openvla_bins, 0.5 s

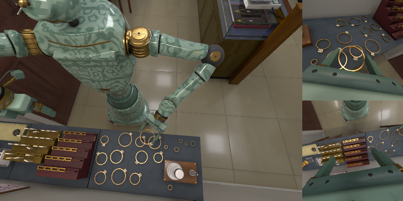R -426 47 508, 4 40 92, 100 2 -5, 110. L -20 192 736, -50 81 31, -77 -58 28, 79. Base. Camera 1650, -4 -40 -92

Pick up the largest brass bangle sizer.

128 128 128 128 128 128 255 129 127 138 128 131 136 169 128 128 128
